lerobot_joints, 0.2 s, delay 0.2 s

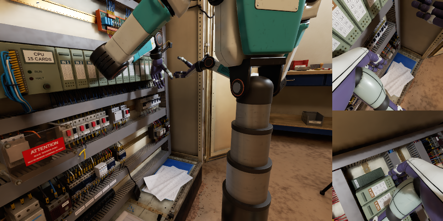R joints 18 11 -25 107 30 -35 140, 586 29 1000, 52 76 39, 62 -1 -79, 93, tips 15 -10 122, 21 103 119, 4 105 123, -13 105 119, -28 101 98. L joints 36 45 -34 119 -124 94 -111, 446 153 916, -33 -39 -86, -89 -19 42, 93, tips 15 10 122, 21 -103 119, 4 -105 123, -13 -106 119, -28 -102 98. Torso joints 414. Camera -392 410 971, 93 -27 -24, -29 -95 -5
{"right_j1.pos": 18.0, "right_j2.pos": 10.8, "right_j3.pos": -25.0, "right_j4.pos": 107.2, "right_j5.pos": 30.4, "right_j6.pos": -35.3, "right_j7.pos": 139.7, "right_grip.pos": 100, "right_thumb_x.pos": 14.8, "right_thumb_y.pos": -9.7, "right_thumb_z.pos": 122.0, "right_index_x.pos": 21.3, "right_index_y.pos": 103.4, "right_index_z.pos": 119.1, "right_middle_x.pos": 3.9, "right_middle_y.pos": 105.1, "right_middle_z.pos": 122.9, "right_ring_x.pos": -12.5, "right_ring_y.pos": 105.4, "right_ring_z.pos": 119.5, "right_little_x.pos": -28.4, "right_little_y.pos": 101.5, "right_little_z.pos": 98.4, "left_j1.pos": 36.1, "left_j2.pos": 45.2, "left_j3.pos": -34.3, "left_j4.pos": 119.4, "left_j5.pos": -124.3, "left_j6.pos": 93.9, "left_j7.pos": -110.6, "left_grip.pos": 100, "left_thumb_x.pos": 15.0, "left_thumb_y.pos": 9.9, "left_thumb_z.pos": 122.0, "left_index_x.pos": 21.3, "left_index_y.pos": -103.4, "left_index_z.pos": 119.0, "left_middle_x.pos": 4.0, "left_middle_y.pos": -105.0, "left_middle_z.pos": 122.9, "left_ring_x.pos": -12.5, "left_ring_y.pos": -105.6, "left_ring_z.pos": 119.4, "left_little_x.pos": -28.3, "left_little_y.pos": -101.6, "left_little_z.pos": 98.4, "t1.pos": 414.2}

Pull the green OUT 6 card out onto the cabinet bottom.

{"right_j1.pos": 18.9, "right_j2.pos": 6.7, "right_j3.pos": -24.1, "right_j4.pos": 101.0, "right_j5.pos": 36.1, "right_j6.pos": -34.1, "right_j7.pos": 143.4, "right_grip.pos": 100, "right_thumb_x.pos": 14.8, "right_thumb_y.pos": -9.7, "right_thumb_z.pos": 122.0, "right_index_x.pos": 21.3, "right_index_y.pos": 103.4, "right_index_z.pos": 119.1, "right_middle_x.pos": 3.9, "right_middle_y.pos": 105.1, "right_middle_z.pos": 122.9, "right_ring_x.pos": -12.6, "right_ring_y.pos": 105.3, "right_ring_z.pos": 119.5, "right_little_x.pos": -28.4, "right_little_y.pos": 101.5, "right_little_z.pos": 98.4, "left_j1.pos": 55.3, "left_j2.pos": 35.6, "left_j3.pos": -49.9, "left_j4.pos": 114.9, "left_j5.pos": -135.1, "left_j6.pos": 101.2, "left_j7.pos": -115.2, "left_grip.pos": 100, "left_thumb_x.pos": 14.9, "left_thumb_y.pos": 9.8, "left_thumb_z.pos": 122.0, "left_index_x.pos": 21.3, "left_index_y.pos": -103.4, "left_index_z.pos": 119.1, "left_middle_x.pos": 4.0, "left_middle_y.pos": -104.9, "left_middle_z.pos": 122.9, "left_ring_x.pos": -12.6, "left_ring_y.pos": -105.6, "left_ring_z.pos": 119.4, "left_little_x.pos": -28.4, "left_little_y.pos": -101.5, "left_little_z.pos": 98.4, "t1.pos": 414.4}
